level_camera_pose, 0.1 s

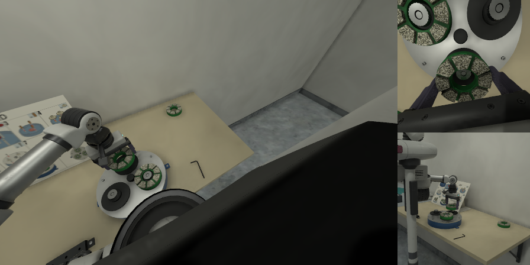R -315 488 246, -1 100 1, -75 0 -66, 98. Base. Camera 604, 0 79 61, 100 0 0
R421622312499600501425500434098 B500500500

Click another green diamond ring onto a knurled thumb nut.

R421623312499600501425500434088
